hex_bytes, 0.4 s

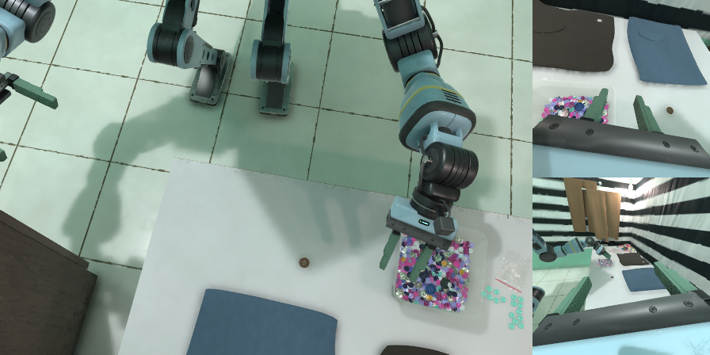R -375 671 349, 91 7 -42, -38 -28 -88, 110. L 238 895 173, -30 64 -70, -92 -1 39, 46. Camera 1376, 0 93 36, 100 1 0

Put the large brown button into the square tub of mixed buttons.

8008008008008008000007EDC968D06FF8928D7947
